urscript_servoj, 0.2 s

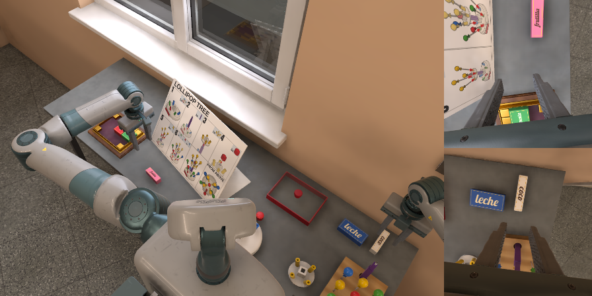R joints 87 50 -82 112 -89 97 -117, 559 -266 160, -1 0 -100, -3 -100 0, 41. L joints 114 104 -115 114 83 -90 -79, 347 631 85, 0 1 -100, -100 1 0, 55. Torso joints 654. Base. Camera -132 -170 1208, 47 39 -80, 65 -76 1
servoj([1.5255, 0.8719, -1.4237, 1.9466, -1.5475, 1.6856, -2.0411]) # right
rq_move(173) # right
servoj([1.9899, 1.8167, -2.0145, 1.9943, 1.4538, -1.5750, -1.3779]) # left
rq_move(146) # left
set_torso([0.654])
set_base([0.000, 0.000, 0.0000])

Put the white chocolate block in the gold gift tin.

servoj([1.4609, 0.8237, -1.4704, 1.8200, -1.6408, 1.6059, -2.1157]) # right
servoj([2.0047, 1.8050, -2.0266, 2.1771, 1.4720, -1.5979, -1.1839]) # left
set_torso([0.653])
